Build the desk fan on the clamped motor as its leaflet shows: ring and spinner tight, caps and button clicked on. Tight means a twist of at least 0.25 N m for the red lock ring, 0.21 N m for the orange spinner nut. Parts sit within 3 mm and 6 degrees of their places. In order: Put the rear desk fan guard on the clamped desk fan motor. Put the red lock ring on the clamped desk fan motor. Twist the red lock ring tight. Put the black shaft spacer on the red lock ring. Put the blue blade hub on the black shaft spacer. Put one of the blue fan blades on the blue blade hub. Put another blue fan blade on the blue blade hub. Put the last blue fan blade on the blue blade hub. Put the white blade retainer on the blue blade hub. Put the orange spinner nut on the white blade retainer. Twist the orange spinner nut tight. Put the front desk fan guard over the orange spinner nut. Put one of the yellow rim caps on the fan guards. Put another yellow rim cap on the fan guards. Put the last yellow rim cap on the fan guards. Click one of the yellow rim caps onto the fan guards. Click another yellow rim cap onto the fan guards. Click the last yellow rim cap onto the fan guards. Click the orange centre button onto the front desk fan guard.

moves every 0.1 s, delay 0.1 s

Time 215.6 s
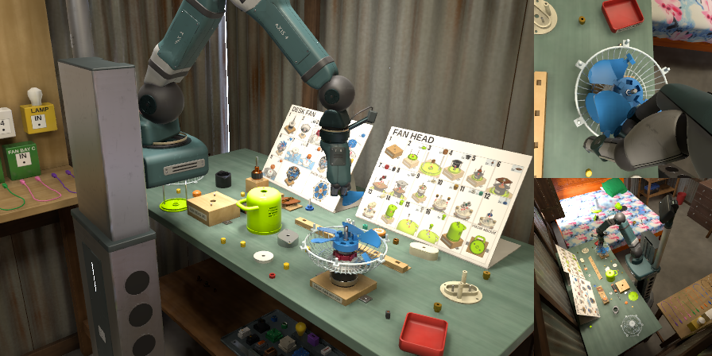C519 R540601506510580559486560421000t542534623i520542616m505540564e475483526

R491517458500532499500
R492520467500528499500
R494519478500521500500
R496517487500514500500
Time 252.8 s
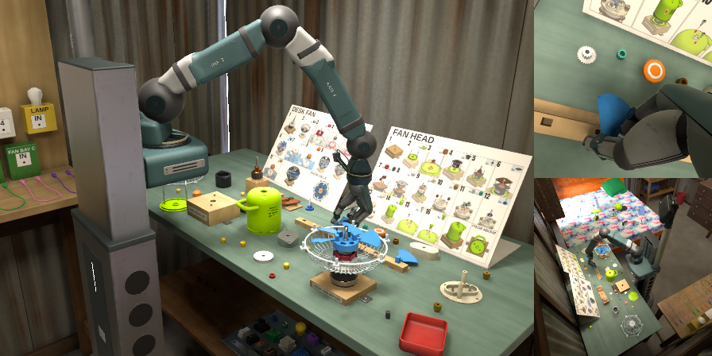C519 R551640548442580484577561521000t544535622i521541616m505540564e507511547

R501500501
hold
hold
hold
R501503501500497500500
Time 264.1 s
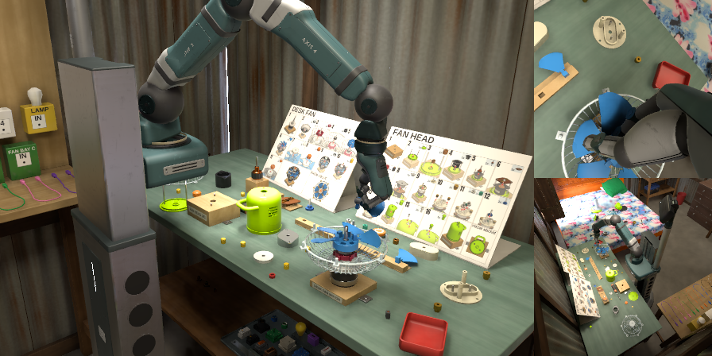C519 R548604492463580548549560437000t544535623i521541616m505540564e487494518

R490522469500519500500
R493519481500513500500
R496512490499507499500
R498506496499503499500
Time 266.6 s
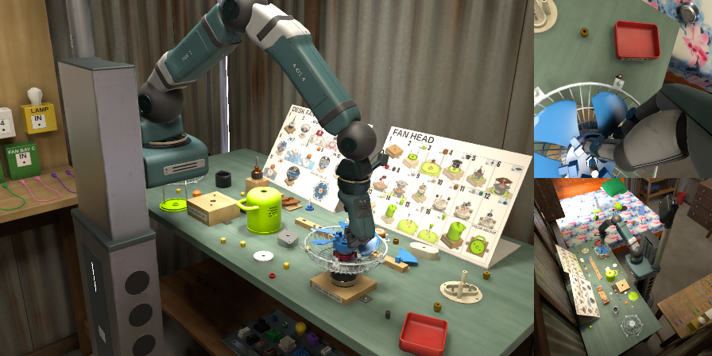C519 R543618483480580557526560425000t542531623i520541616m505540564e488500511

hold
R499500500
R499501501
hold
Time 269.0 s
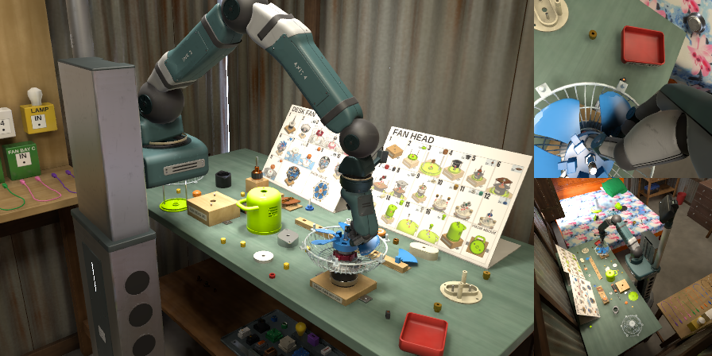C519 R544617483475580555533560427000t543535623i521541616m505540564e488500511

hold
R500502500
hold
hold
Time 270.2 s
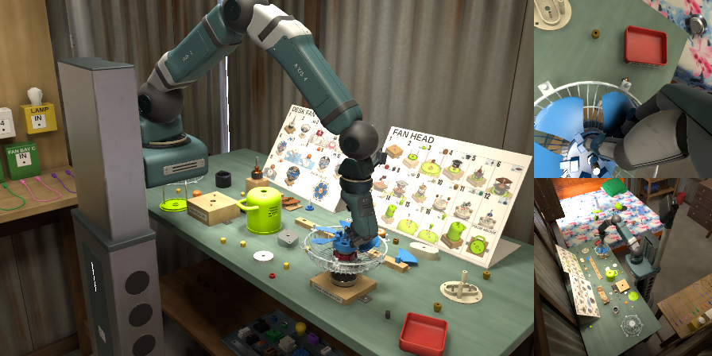C519 R544618484475580554534560428000t543535623i520539615m505540564e489500511

Rt500501500
hold
R499502501t500502500
Rt500502500
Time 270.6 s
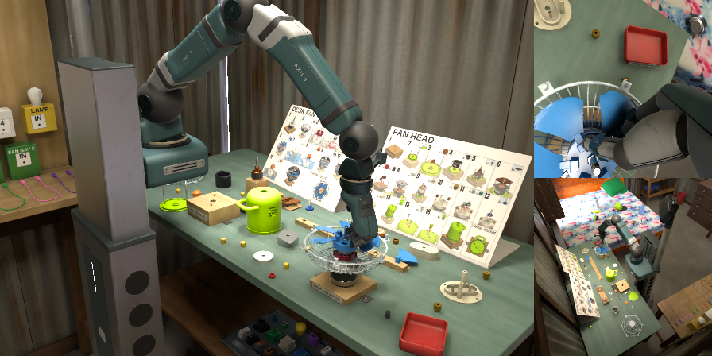C519 R544618484475580554534560428000t545534623i520539615m505540564e489500511

Rt501503499
Rt501502499
Rt501502499
hold
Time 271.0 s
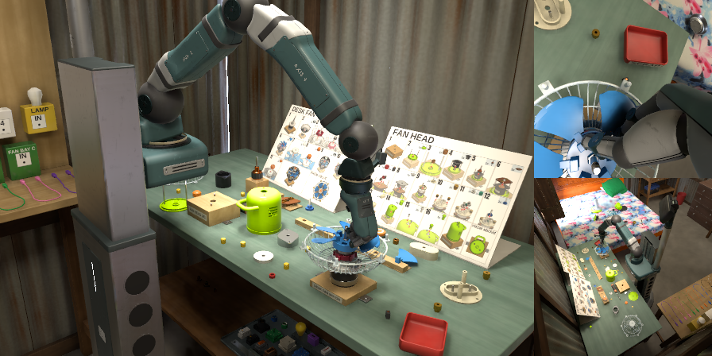C519 R544618484475580554534560428000t546534622i520540615m505540564e489500511

Rt502502499
hold
hold
Rt502502499
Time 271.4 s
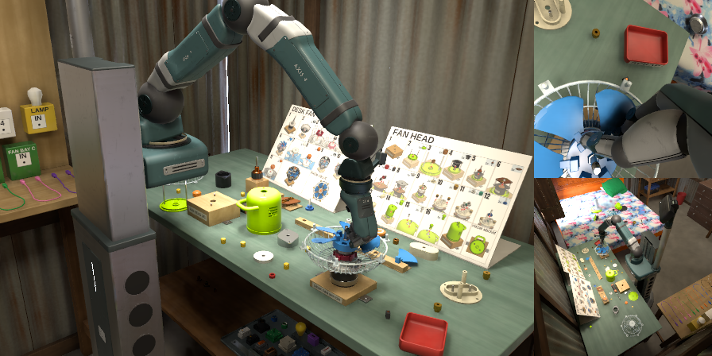C519 R544618484475580554534560428000t548534622i520540616m505540564e489500511

Rt511503496
Rt511502496
Rt511502495
Rt503501498
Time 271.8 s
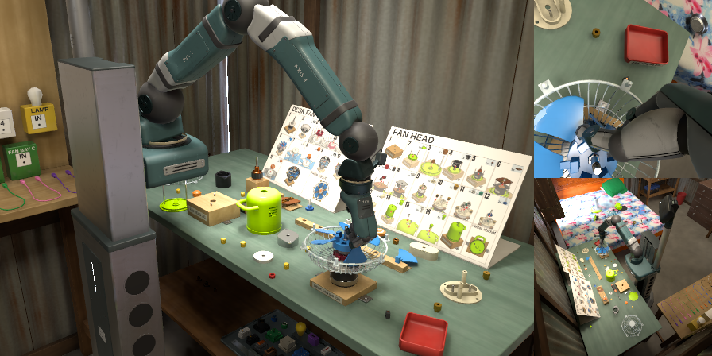C519 R544619484475580554534560428000t559537617i520540616m505540564e489500511

R500499500t498500501
Rt496499502
hold
hold
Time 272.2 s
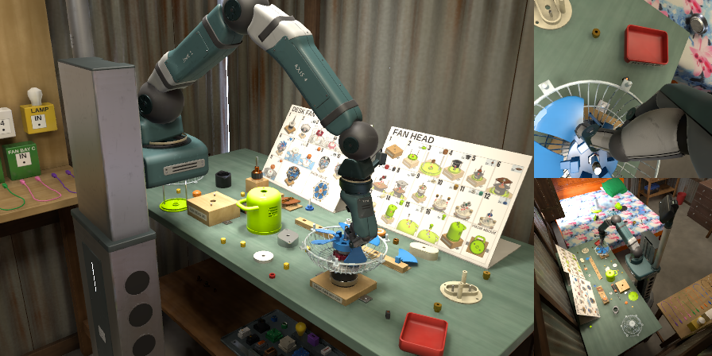C519 R544618484475580554534560428000t557536618i520540616m505540564e489500511

Rt499500500
R499498499
R499496499
R500494500
R503493502
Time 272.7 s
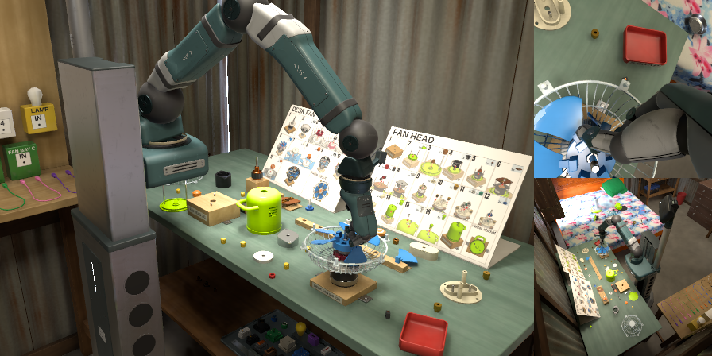C519 R543617484475580554534560428000t556536618i520540616m505540564e488499512

R505495504500499500500
R506499505500498500500
R505503504
R503506503
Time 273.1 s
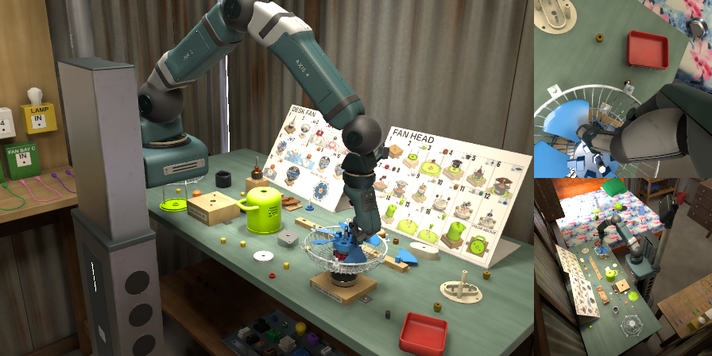C519 R546616486474580554535560428000t556536618i520540616m505540564e489499513

R501507501
R500505500
R500503500
hold
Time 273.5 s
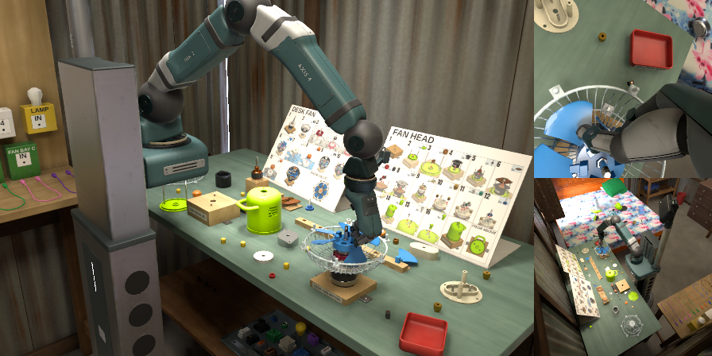C519 R546618486474580554535560428000t556536618i520539615m505540564e490501512

hold
hold
R500500500
R500499500
R500497500
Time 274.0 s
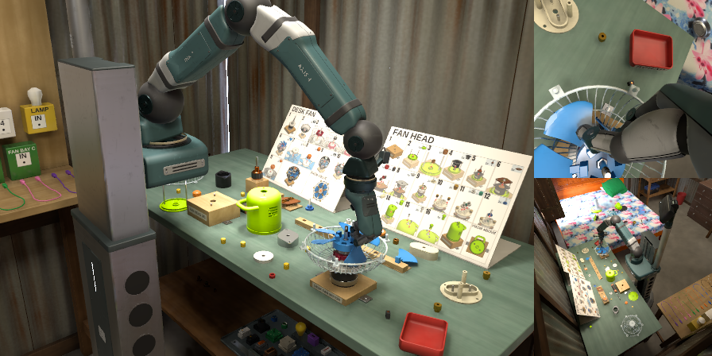C519 R546618486474580554535560428000t556536618i520539615m505540564e490501512

R500494500
R499491500
R499488499
R499485498
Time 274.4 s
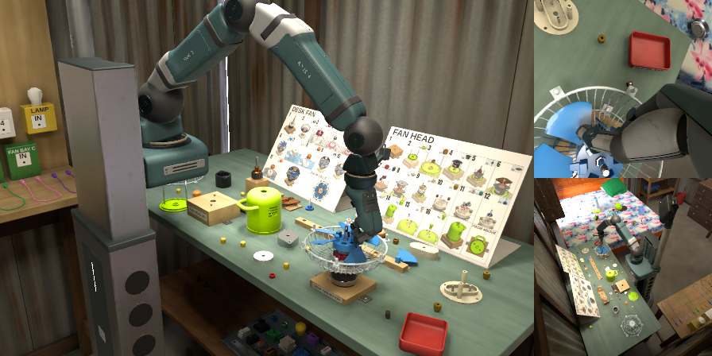C519 R546615486474580554535560428000t556536618i520540616m505540564e488499513

R498481495500501500500
R496478493500502500500
R496482494
R498489496
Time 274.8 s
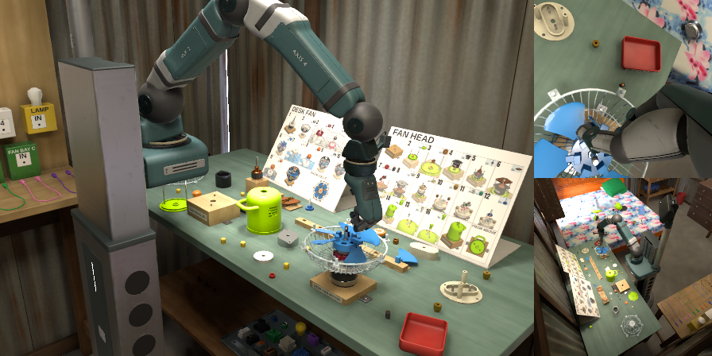C519 R545607483475580554534560427000t556536618i520540616m505540564e485495514

R500495498
hold
hold
hold
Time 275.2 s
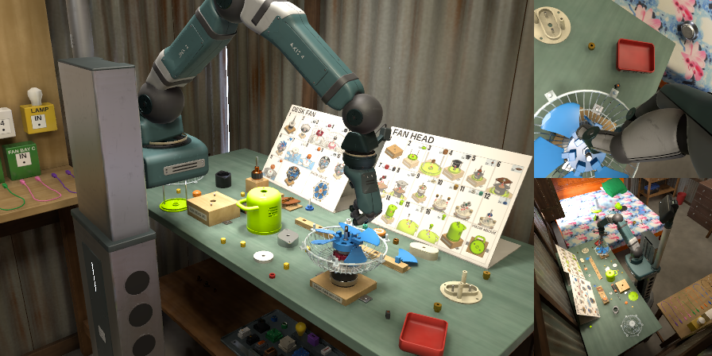C519 R545605483475580554534560427000t556536618i520540616m505540564e484494514

R497501503
R495502505
R492503508
R489504511
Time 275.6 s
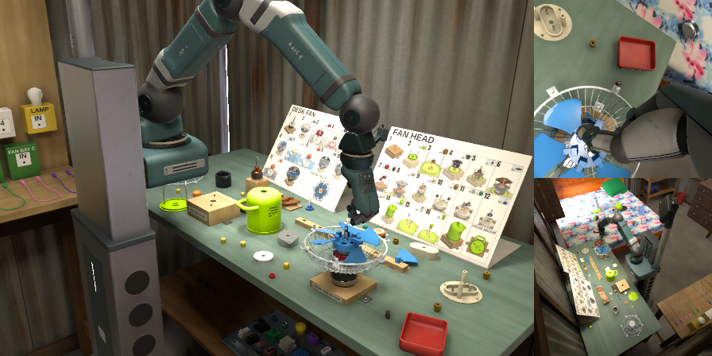C519 R542606485475580554534560427000t556536618i520540616m505540564e483493515

R490504510
R494502506
R497501503
hold
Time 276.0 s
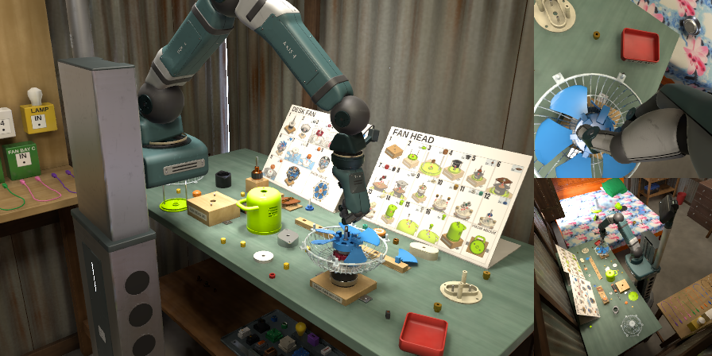C519 R540607488475580554534560427000t556536618i520540616m505540564e482491516

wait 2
Rt498487501i500501500
Rt496496502
Rt495503502
hold
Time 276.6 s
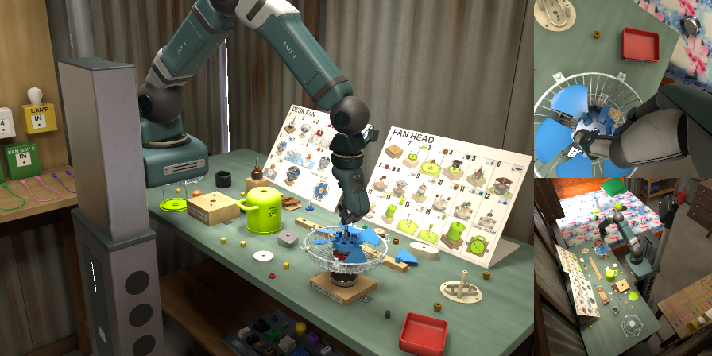C519 R539607488475580554534560428000t554530620i520541616m505540564e482491516

hold
Rt500501500
hold
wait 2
R502503497
